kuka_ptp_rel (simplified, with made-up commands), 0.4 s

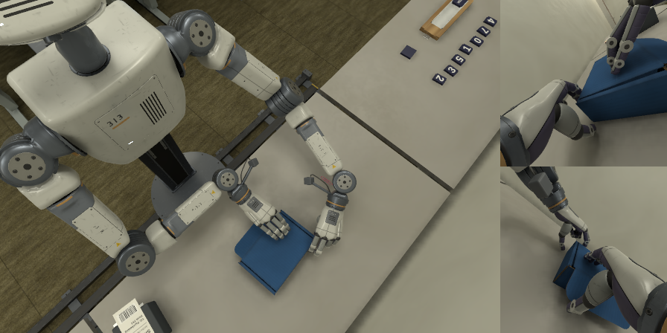R joints 40 8 -90 96 -25 -83 89, 490 96 57, 46 4 -89, 89 7 46, 96, tips 16 -10 123, 21 106 124, 4 107 125, -13 107 122, -28 104 102. L joints 36 28 -38 59 -71 52 97, 634 144 41, 20 -43 -88, -37 80 -48, 55, tips 15 -12 124, 24 -82 126, 6 -82 125, -10 -40 66, -22 -39 60. Torso joints 769. Base. Camera 550 -53 1013, -24 23 -94, 72 70 -2

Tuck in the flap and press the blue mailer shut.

R: PTP_REL {A1 -0.09, A2 0.40, A3 -1.20, A4 3.54, A5 -0.49, A6 -3.27, A7 -0.27}
R: SET_thumb({thumb_x -1.5, thumb_y -3.9, thumb_z 0.2})
L: PTP_REL {A1 0.04, A2 -0.02, A3 0.00, A4 -0.05, A5 -0.01, A6 0.03, A7 0.01}
L: GRIP(54.2)
L: SET_index({index_x -0.1, index_y -1.2, index_z 0.0})
